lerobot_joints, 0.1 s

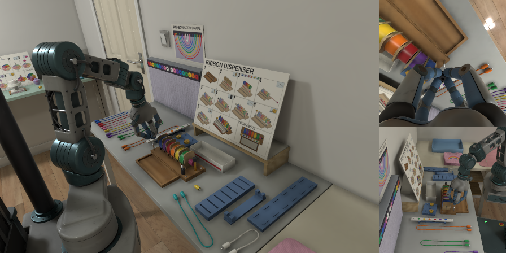R joints -84 43 1 124 1 43 -62, 347 388 99, 17 13 -98, -22 97 9, 13, tips 0 -16 157, 16 0 156, 0 17 156, -16 0 157. Torso joints 497. Base. Camera 157 -544 605, 33 82 -46, 91 -41 -9
{"j1.pos": -83.8, "j2.pos": 43.2, "j3.pos": 0.7, "j4.pos": 124.4, "j5.pos": 1.1, "j6.pos": 42.7, "j7.pos": -62.4, "grip.pos": 8, "thumb_x.pos": 0.0, "thumb_y.pos": -15.7, "thumb_z.pos": 156.8, "index_x.pos": 16.1, "index_y.pos": 0.0, "index_z.pos": 156.5, "middle_x.pos": 0.0, "middle_y.pos": 16.7, "middle_z.pos": 156.5, "ring_x.pos": -16.4, "ring_y.pos": 0.0, "ring_z.pos": 157.1, "t1.pos": 496.7, "forward.pos": 0.0, "left.pos": 0.0, "turn_left.pos": 0.0}

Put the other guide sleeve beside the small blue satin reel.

{"j1.pos": -83.8, "j2.pos": 43.2, "j3.pos": 1.1, "j4.pos": 124.9, "j5.pos": 1.1, "j6.pos": 41.8, "j7.pos": -62.4, "grip.pos": 6, "thumb_x.pos": 0.0, "thumb_y.pos": -14.7, "thumb_z.pos": 155.7, "index_x.pos": 12.9, "index_y.pos": 0.0, "index_z.pos": 155.2, "middle_x.pos": 1.0, "middle_y.pos": 14.4, "middle_z.pos": 155.4, "ring_x.pos": -13.1, "ring_y.pos": 0.0, "ring_z.pos": 155.3, "t1.pos": 496.6, "forward.pos": 0.2, "left.pos": 0.0, "turn_left.pos": 0.0}
